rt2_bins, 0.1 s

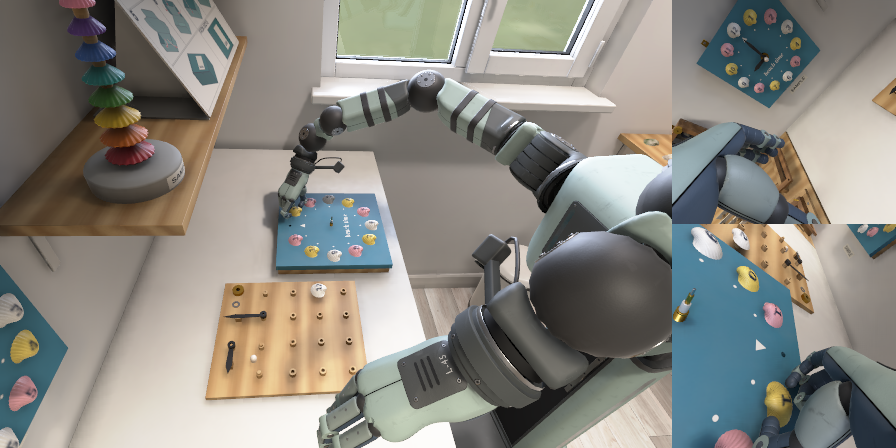R 538 -439 31, -2 0 -100, 69 72 -1, 21, tips 13 16 90, 14 63 90, 5 36 59, -8 34 53. L 527 193 334, 0 0 -100, -100 0 0, 81, tips 13 10 103, 18 -89 104, 3 -89 105, -11 -90 102. Base. Camera 615 303 672, -19 -72 -67, -98 19 7

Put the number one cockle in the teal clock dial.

0 128 128 128 128 128 128 166 128 128 128 128 128 128 128 128 128 128 128 128 128 128 128 128 128 128 0 128 128 128 128 128 128 128 128 128 128 128 128 128 128 128
